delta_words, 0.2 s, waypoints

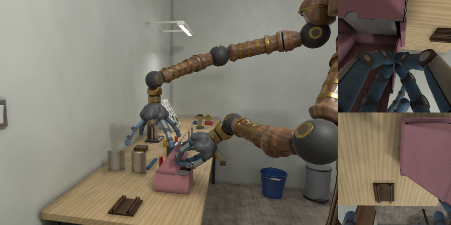R -66 308 1196, 0 100 0, 55 0 -83, 195, tips 0 -135 162, 137 0 163, 0 137 163, -137 0 163. L 51 368 1097, -71 64 30, 24 62 -74, 6, tips 0 14 178, 12 0 179, 0 -12 179, -13 0 178. Base. Camera 514, 0 14 99, 100 0 0

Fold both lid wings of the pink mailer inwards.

R right 0t500497497i501500499m500501499r499500499 L right 0 tipaway 0 close 6t501496497i493503496m498508495r504498498 B500500500
